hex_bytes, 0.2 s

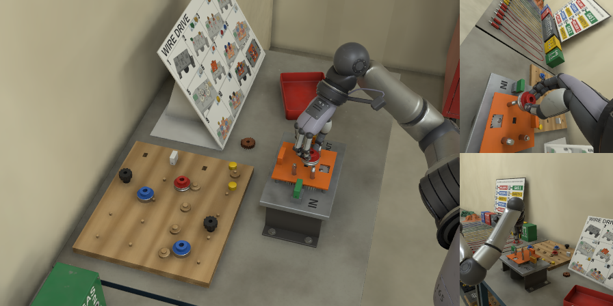R 172 895 922, -1 100 1, -76 0 -65, 16, tips 12 26 104, 20 55 105, 6 54 104, -8 36 47. Base. Camera 1075, 0 70 71, 100 -1 0

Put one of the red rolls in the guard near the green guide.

8337F18407FC8127C9FC0800800800800800800800800800800800800800800800
